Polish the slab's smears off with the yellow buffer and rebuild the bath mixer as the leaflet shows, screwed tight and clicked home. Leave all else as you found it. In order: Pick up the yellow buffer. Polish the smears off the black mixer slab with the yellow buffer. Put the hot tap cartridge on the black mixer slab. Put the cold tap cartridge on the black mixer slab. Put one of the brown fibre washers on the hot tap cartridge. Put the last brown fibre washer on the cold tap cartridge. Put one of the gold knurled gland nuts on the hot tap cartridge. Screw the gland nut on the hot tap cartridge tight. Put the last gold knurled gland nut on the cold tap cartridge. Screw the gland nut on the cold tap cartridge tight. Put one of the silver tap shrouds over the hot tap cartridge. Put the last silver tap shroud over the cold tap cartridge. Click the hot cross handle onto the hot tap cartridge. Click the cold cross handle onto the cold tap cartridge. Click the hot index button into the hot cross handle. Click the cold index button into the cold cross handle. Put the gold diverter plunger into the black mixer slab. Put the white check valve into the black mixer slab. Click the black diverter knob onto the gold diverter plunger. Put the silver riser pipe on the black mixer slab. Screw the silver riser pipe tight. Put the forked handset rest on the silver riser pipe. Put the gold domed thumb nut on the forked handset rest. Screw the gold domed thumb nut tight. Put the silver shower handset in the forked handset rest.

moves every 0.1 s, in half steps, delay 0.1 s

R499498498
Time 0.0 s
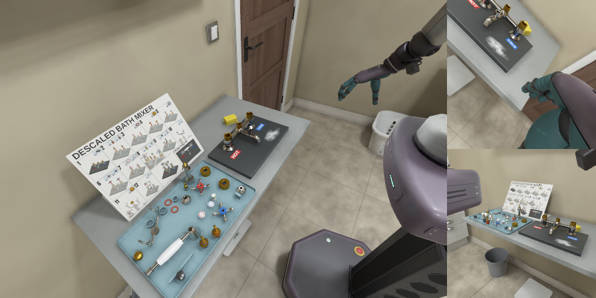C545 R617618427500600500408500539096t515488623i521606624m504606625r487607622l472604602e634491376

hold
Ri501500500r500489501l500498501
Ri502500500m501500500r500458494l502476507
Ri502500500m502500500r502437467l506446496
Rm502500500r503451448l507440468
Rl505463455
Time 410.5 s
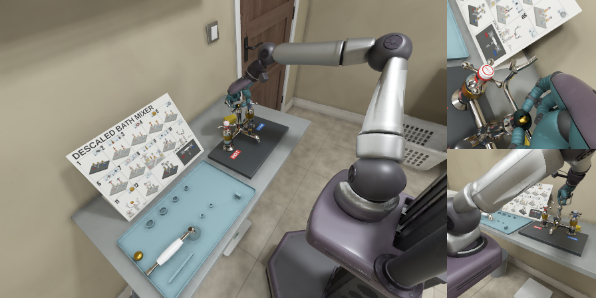C545 R501626436500600500400500496012t517528607i517565608m506545563r490542556l478541551e607564400

hold
Rt499503499i501494497r500501500
Rt500501499i501498499
Rt500499500i500501500r500499500
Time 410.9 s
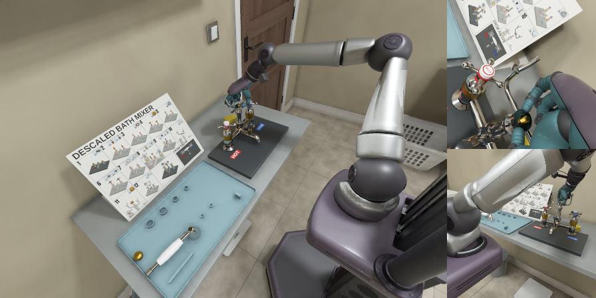C545 R501626436500600500400500496013t517527607i517565608m506545563r490543556l478541551e607564400

R501498498t500496500i500503500r500499500
Rt500494500i499505500
Rt499492500i499508500m500499505r500499504l500500503
Rt499496500i499506500m500498507l500499503
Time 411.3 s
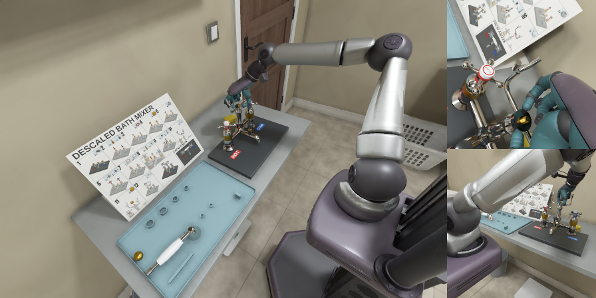C545 R501626436500600500400500496020t517522607i517569608m506545563r490542556l478541551e607564400

Rm500499507r500499507l501498506
R501496498t500501500m500500506l501499503
R501480498r500499503
R501460498m500501503r500500502l500500502
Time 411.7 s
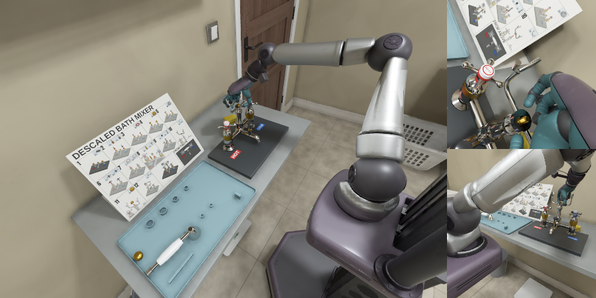C545 R501626436500600500400500496024t516520607i516574608m506543572r490540563l479540556e607564400

R501432498r500500502
R501414498m500500501r500500502
R501412496l500500502e492478484
R501426496e491484488
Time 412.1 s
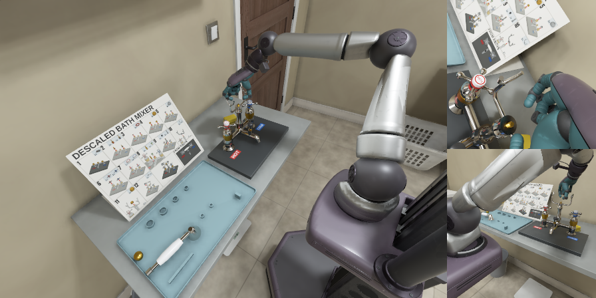C545 R501615436500600500400500496024t516520607i516574608m506544574r490540565l478540558e607561398

R500454497l501500501e494490495
Re494494498
R501492498
hold
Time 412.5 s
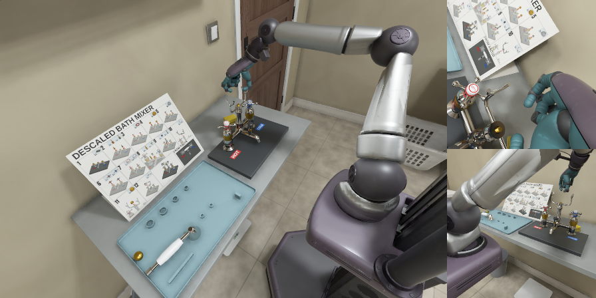C545 R501607436500600500400500496024t516520607i516574608m506544574r490540566l479540559e606559396

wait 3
Rt501498504i500503505m500500504
Rt502490513i501513514m499504522
Rt500479517i503524516m498527543
Rt499473511i506524509m499552543
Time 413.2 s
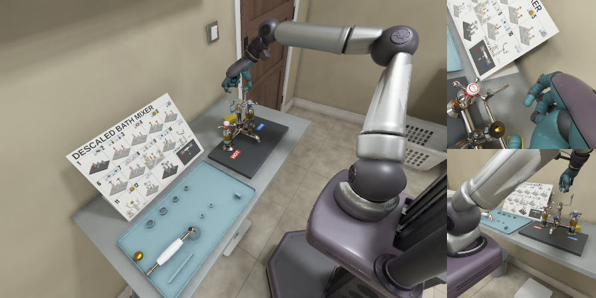C545 R501607436500600500400500496030t517517612i516580615m506543582r490540566l479540559e606558396

Rt500479503i506516501m500555525
Rt498490499i504507499m502536506
Rt498495499i502503500m502516500
hold
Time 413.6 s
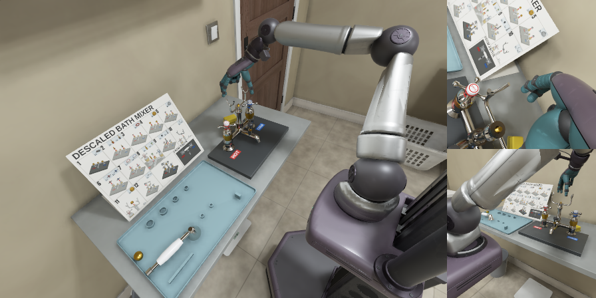C545 R501607436500600500400500496096t517490623i523605624m505601625r490540566l479540559e606558396

hold
hold
R496474492500520500500t500508501i500492501m500491500
R489456479500538500500t500512501i500488501m500488500
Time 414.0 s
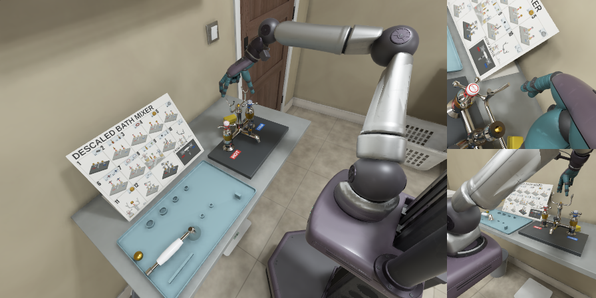C545 R501607436500600500400500496096t515487623i524606624m507606625r490540566l479540559e606558396

R469464445500548500500t500515501i500487500m500488500
R447496411500544500500t500513500i500489500m500488500e469424423
R430524385500538500500t500513500i500488500m500488500e453428423
R423538374500532500500t500513500i500487500m500488500e439432419
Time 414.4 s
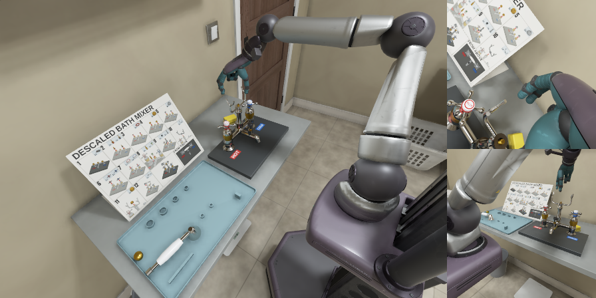C545 R497602429500600500402500519072t515504624i523590625m507591625r490540566l479540559e603548386

R422540369500530500500t500512500i500488500m500488500e427436415
R422542369500530500500t500510500i500490500m500489500e417444411
R422542369502532501500t500502500i500499500m500498500e412454414
R422542369502532501500t500501500i500497500m500496500
